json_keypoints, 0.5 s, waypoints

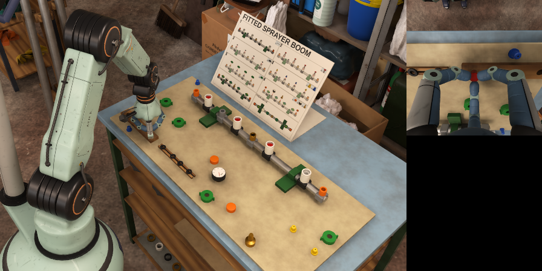R 366 209 37, 0 0 -100, 51 86 0, 14, tips 0 -15 133, 13 7 132, -12 8 133. Base. Camera -193 -727 1104, 46 54 -71, 76 -65 0
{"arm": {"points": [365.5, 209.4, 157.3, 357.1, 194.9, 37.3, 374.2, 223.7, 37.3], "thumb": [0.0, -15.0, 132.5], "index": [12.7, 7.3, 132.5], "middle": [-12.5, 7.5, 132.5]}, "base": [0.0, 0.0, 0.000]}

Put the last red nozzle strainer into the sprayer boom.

{"arm": {"points": [366.0, 210.0, 173.6, 361.1, 201.3, 53.6, 371.2, 218.5, 53.6], "thumb": [0.0, -13.1, 131.5], "index": [9.6, 5.3, 130.5], "middle": [-9.6, 5.4, 130.4]}}
